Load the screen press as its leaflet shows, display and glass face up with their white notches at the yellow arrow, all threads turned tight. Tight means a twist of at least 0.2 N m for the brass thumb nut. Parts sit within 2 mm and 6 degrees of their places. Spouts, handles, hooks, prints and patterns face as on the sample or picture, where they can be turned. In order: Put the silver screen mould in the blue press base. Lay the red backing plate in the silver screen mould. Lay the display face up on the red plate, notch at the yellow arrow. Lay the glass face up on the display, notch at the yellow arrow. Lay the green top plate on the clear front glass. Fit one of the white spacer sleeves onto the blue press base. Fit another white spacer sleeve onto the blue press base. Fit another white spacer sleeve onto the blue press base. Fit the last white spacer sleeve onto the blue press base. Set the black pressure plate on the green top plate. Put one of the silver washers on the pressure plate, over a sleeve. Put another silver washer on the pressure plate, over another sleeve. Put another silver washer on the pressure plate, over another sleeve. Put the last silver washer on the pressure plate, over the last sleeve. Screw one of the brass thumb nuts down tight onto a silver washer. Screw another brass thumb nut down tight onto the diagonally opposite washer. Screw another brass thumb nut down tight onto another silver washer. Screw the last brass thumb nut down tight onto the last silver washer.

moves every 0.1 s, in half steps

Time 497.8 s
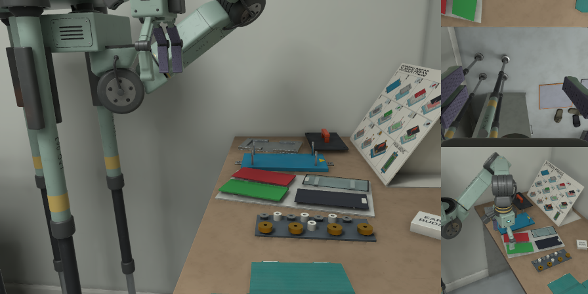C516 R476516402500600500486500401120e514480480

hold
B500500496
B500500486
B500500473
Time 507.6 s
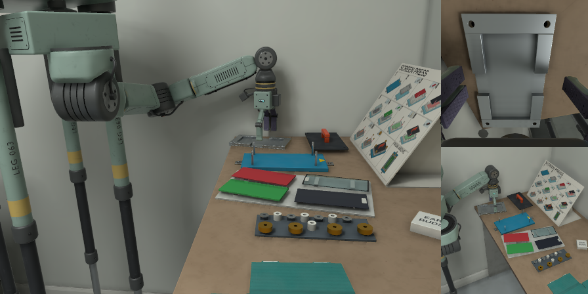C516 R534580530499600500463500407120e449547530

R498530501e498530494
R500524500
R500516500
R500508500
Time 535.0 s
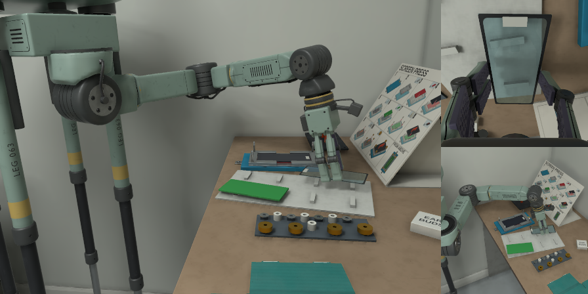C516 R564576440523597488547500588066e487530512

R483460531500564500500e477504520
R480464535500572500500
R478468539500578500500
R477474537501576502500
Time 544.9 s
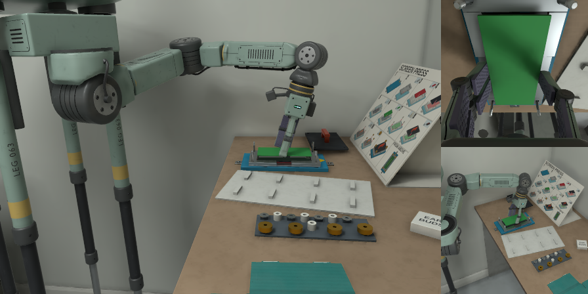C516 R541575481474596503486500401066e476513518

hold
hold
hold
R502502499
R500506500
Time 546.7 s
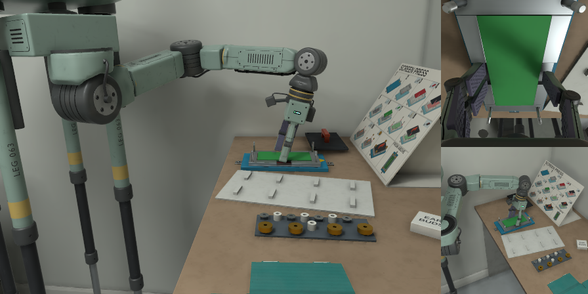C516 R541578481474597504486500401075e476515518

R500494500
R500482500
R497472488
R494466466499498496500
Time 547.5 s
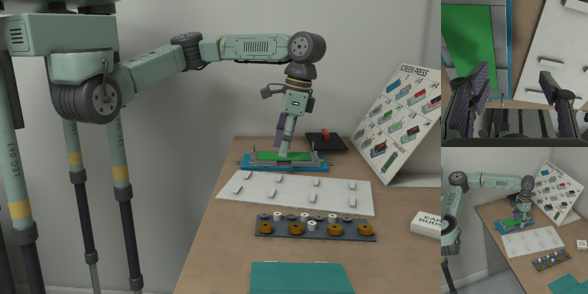C516 R537569462480598503489501401064e478509516

R478494387498494489460
R478500382498496489467
R477502385498494489500
R477504385498494489500
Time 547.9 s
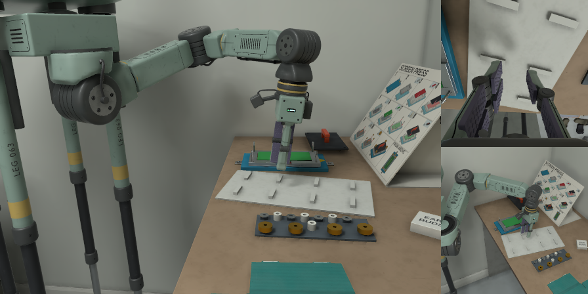C516 R533568440487599502493501400033e485506508

R477506385498494489500
R479508384498494489500
R480508393498496489500
R483510408499496491500
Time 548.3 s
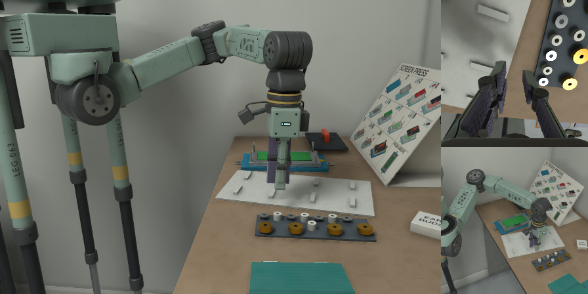C516 R528570412496600501497501400022e496504495

R485512428498496494500e529490451
R491510455
R497506478499500498500
R499504491499500498500
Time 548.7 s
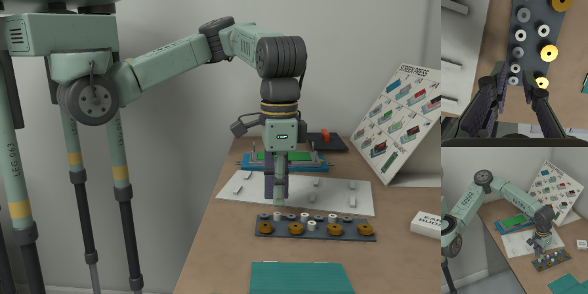C516 R525572401499600500499500400022e501502487

hold
hold
hold
R500504500500508500500
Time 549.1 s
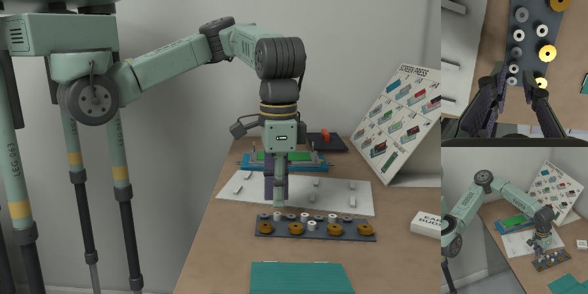C516 R525572401500600500498500400022e501502487

R500510500500516500500
R501518502500518500500
R501524502500516500500
R500524500500510500500
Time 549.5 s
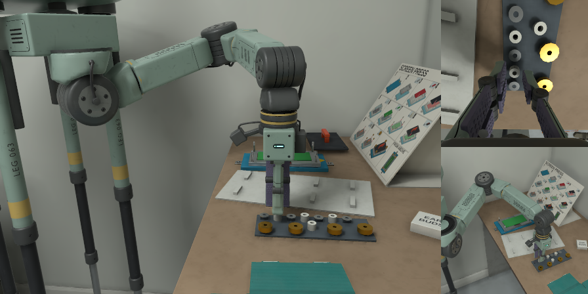C516 R525577401500600500486500401022e502505488

R499518498
R500510500
R500506500
hold
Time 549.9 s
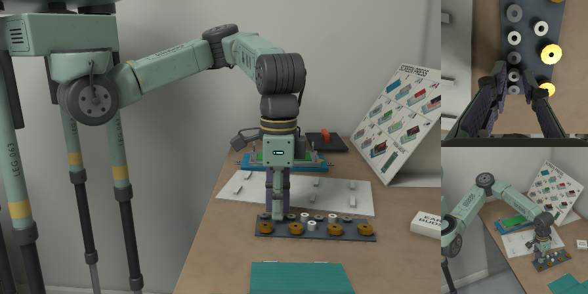C516 R525579401500600500486500401022e502507487

R500500500
R500500500500500500487
hold
hold
hold
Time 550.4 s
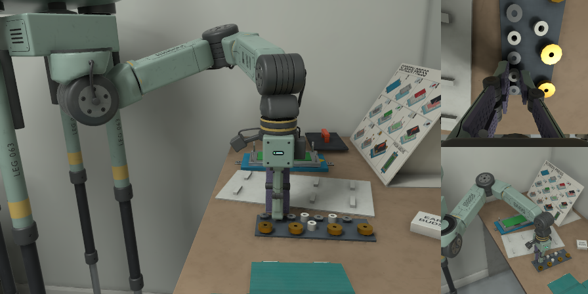C516 R525579401500600500486500401014e502507487

hold
hold
R500498500500500500495
R500488500
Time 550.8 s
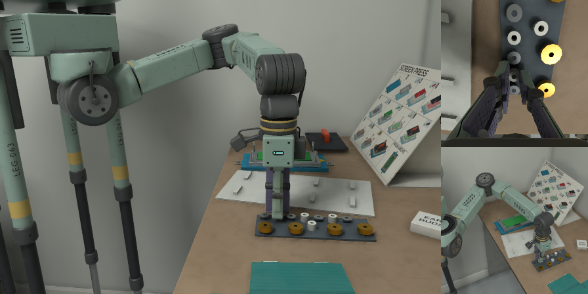C516 R525579401500600500486500401013e502507487

R499474503
R499452513
R500434522
R500436529
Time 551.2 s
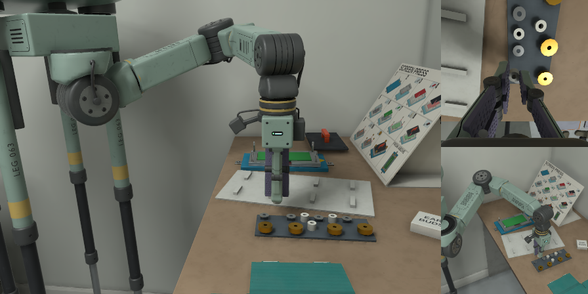C516 R525569403500600500486500401013e499502490

R499454530
R500476524
R500496514
hold
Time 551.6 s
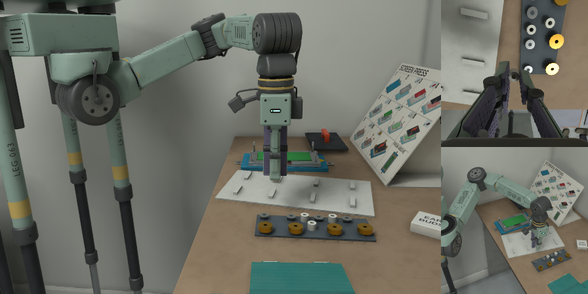C516 R525562408500600500486500401013e496500494

hold
hold
hold
B501498504
B502494516
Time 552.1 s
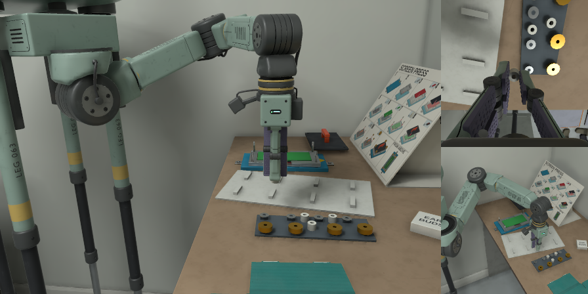C516 R525563409500600500486500401013e496500494

B505488533
B508483549
B510479558
B510477562
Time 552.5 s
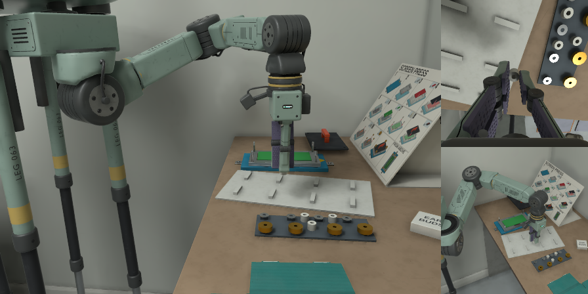C516 R532563421500600500500500400013e491500502

B509478559
B509481554
B507486541
B504492524
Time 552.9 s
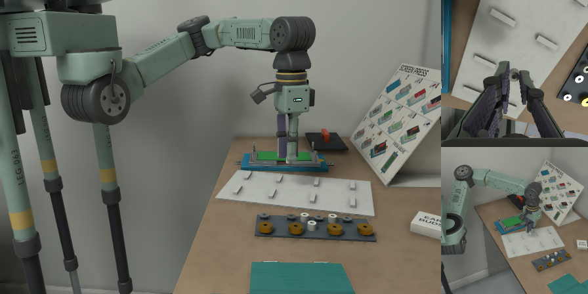C516 R537563435500600500514500401013e484500510

hold
hold
hold
hold
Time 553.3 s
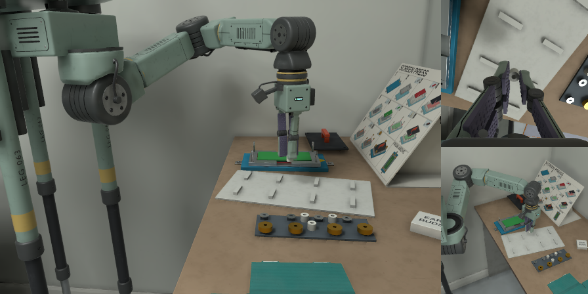C516 R538563438500600500517500401013e484500510

hold
R498494508
R495486521500498500500
R486484543
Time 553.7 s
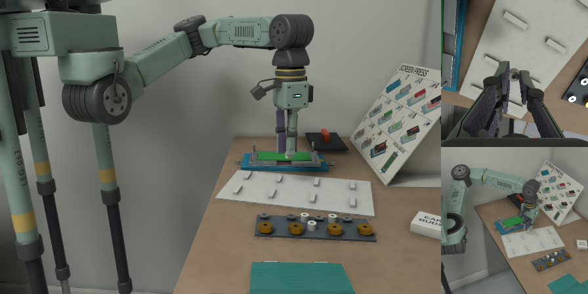C516 R537561441500600500518500402013e482500511

R480488567500496500500
R476496589500494500500
R473498603501494502500
R471502607501492502500
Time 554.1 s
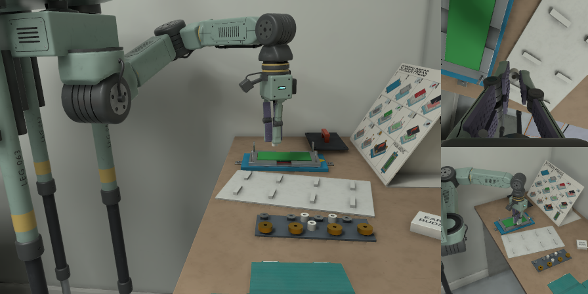C516 R531560461500600500522500402013e467502521

R468506606501492502500
R468510609500494500500
R470514605500494500500e417514523
R476516592501494502500e431510516
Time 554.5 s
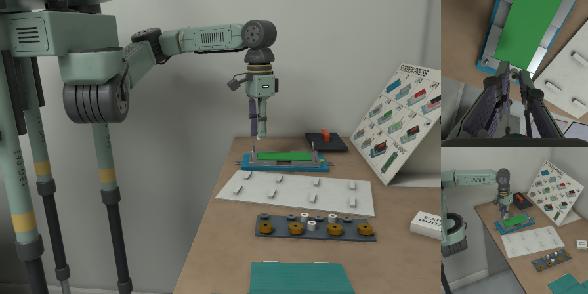C516 R525562484500600499527499404013e447506528

R480516577503494501500e449514511
R486518551
R492516527
R498510511
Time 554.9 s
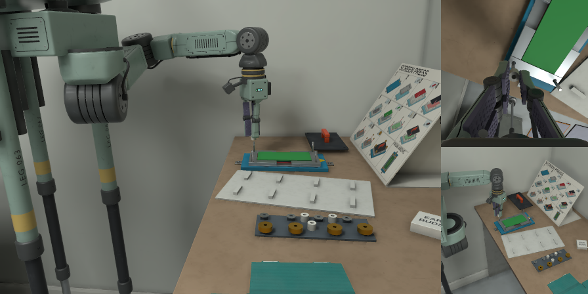C516 R522566494500600500529500404013e439509530

hold
hold
hold
R500502500
R500506500
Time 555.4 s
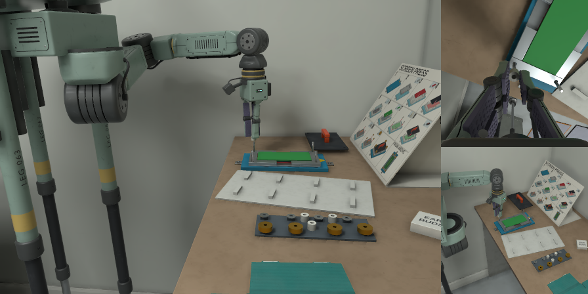C516 R522566494500600500529500404013e439509530

R502510499
R502510499
R500510500
R500510500
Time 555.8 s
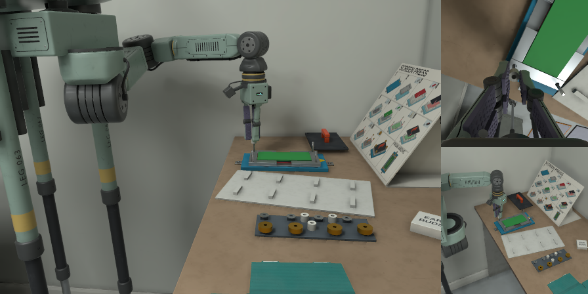C516 R522568494500600500529500404013e439510530

R500510500
R500510500
R500510500
R500508500
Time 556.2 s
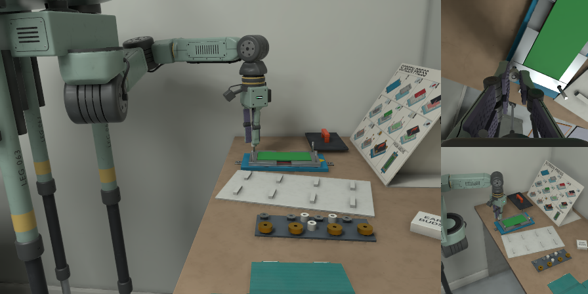C516 R522571494500600500529500404013e439511530

R500508500
R500510500
R500510500
R500510500
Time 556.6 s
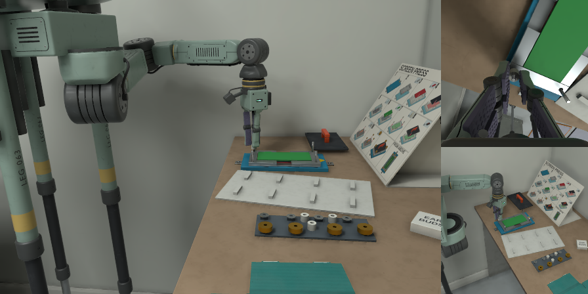C516 R522572494500600500529500404013e439512530

R500510500
R500510500
R500508500
hold
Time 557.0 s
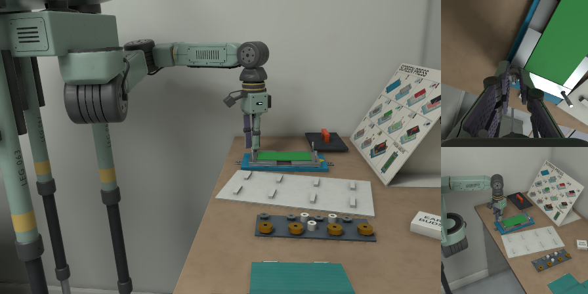C516 R522575494500600500529500404013e439513531

hold
R500500500500500500510
hold
hold
hold
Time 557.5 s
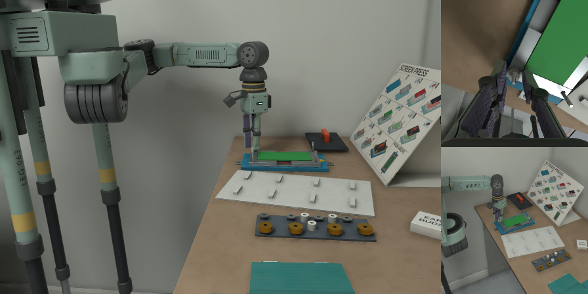C516 R522575494500600500529500404023e439513531

R500498500
R500488500
R500474500
R503450498
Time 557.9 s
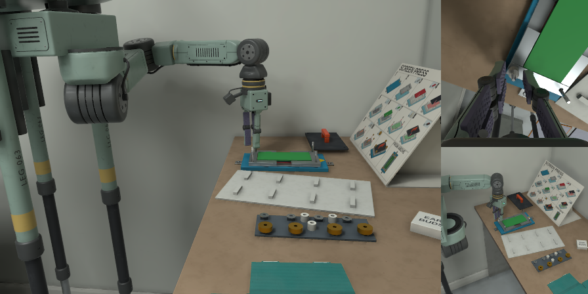C516 R522572494500600500529500404023e439512530

R510430490
R528422466500504500500
R542428445500508500500
R551442422500512500500
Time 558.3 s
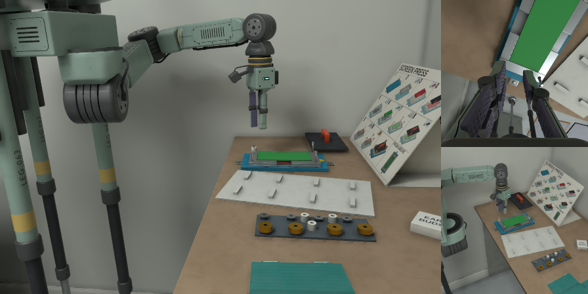C516 R526558489500600500527500404023e447504527

R548460407500512500500
R540474395500514500500e583472465
R529486390500514500500e576474463
R520492387498514501500e574480459
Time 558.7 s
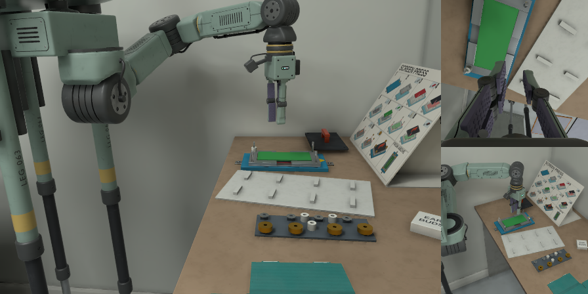C516 R536549465500600501516501401023e465498520

R513498384497514499500
R508506383499514498500e583514458
R506510382500514500500e589524453
R508516383498514501500
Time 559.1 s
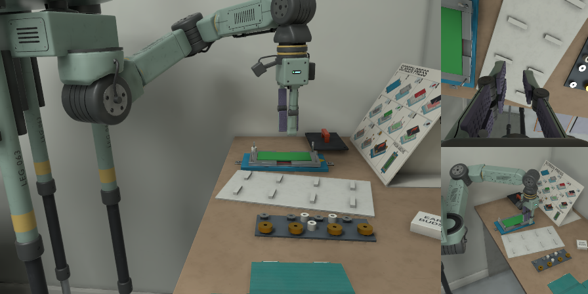C516 R539550440499600501505501400023e483499510

R510522387499514498500
R515526391499514498500
R520532392499514498500
R530542399497514499500
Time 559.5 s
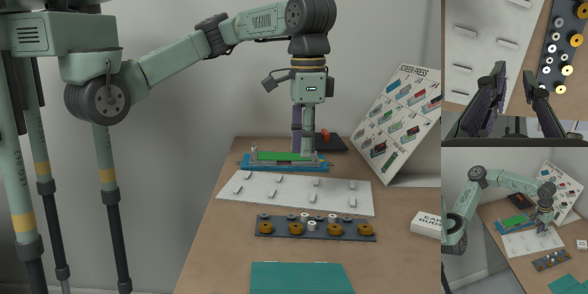C516 R542556415500600501494501400023e500500494

R538550406497512499500
R538558428499510498500
R532560447499508498500
R522548473
